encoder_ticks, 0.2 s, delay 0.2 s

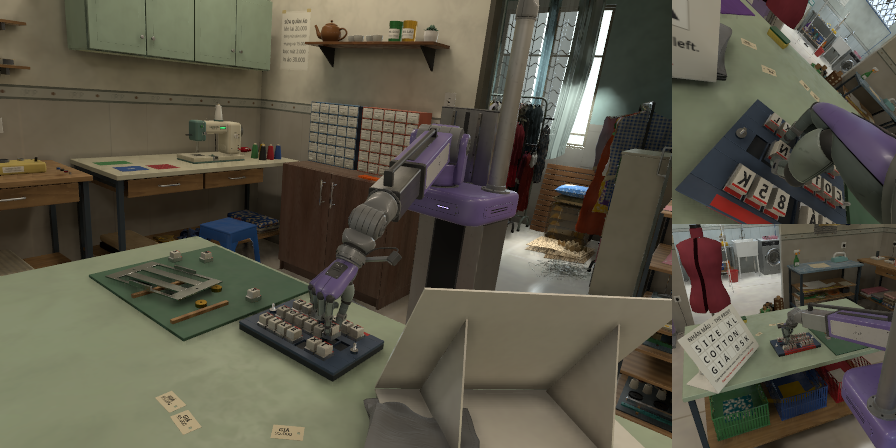R joints -21 78 151 -13 -43 22, 734 253 56, 0 0 -100, 99 11 0, 3, tips 15 31 121, 16 65 123, 7 33 76, -8 29 69, -17 31 61. Torso joints 668. Base. Camera 1357 857 518, -68 -68 -27, -72 69 8
1806,2936,151,1901,1561,2293,3,15,31,121,16,65,123,7,33,76,-8,29,69,-17,31,61,668,0,0,2048

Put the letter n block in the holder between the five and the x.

1806,2933,152,1901,1564,2293,0,15,36,120,16,59,122,7,33,76,-8,30,67,-16,31,62,668,0,0,2048
